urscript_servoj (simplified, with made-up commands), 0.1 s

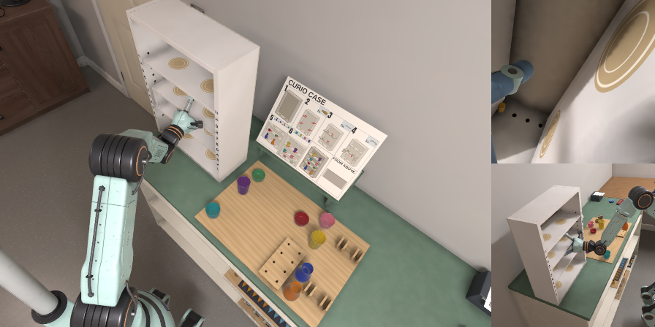R joints -22 33 105 -157 64 -12, 684 186 290, 100 1 8, 8 6 -99, 89, tips 0 -50 147, 44 26 147, -48 29 146. Torso joints 264. Base. Camera 6 -301 1071, 54 21 -82, 45 -89 7
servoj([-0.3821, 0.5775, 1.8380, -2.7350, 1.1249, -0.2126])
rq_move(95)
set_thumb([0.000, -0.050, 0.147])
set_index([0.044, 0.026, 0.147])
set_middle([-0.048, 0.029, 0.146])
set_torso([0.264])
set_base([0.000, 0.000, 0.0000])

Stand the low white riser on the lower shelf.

servoj([-0.3823, 0.5799, 1.8374, -2.7351, 1.1281, -0.2076])
rq_move(103)
set_index([0.044, 0.025, 0.147])
set_middle([-0.045, 0.023, 0.146])
